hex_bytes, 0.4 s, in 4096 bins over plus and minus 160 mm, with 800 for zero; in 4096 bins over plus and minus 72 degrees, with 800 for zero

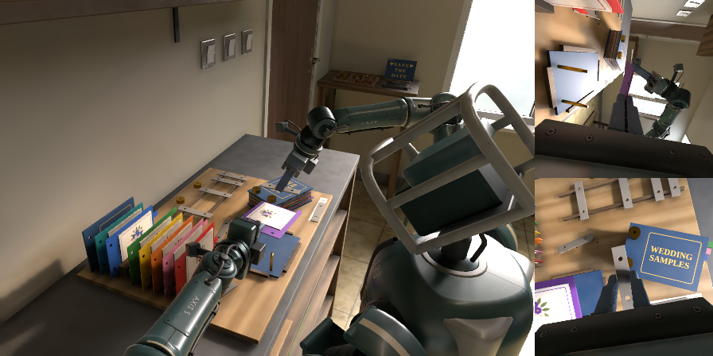R 61 501 918, -39 91 16, 36 0 93, 21. L 0 491 695, 34 19 92, 16 -98 14, 1. Base. Camera 625, 2 47 88, 100 -4 0

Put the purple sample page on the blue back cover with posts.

800800800800800800FFF7DC6058F18257F976AFF3800800800
